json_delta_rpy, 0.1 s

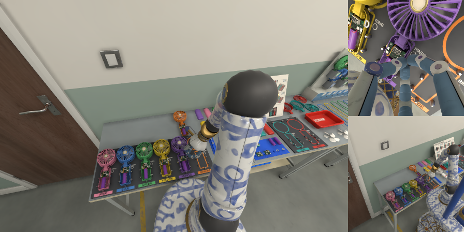R 372 -21 54, 0 38 -92, 0 -92 -38, 4, tips 0 -7 146, 11 5 147, -11 4 147. Base. Camera 40 135 730, 67 -14 -73, -20 -98 0

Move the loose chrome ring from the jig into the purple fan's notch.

{"arm": {"position": {"x": 0.8, "y": 0.9, "z": -1.6}, "grip": 0.00}}
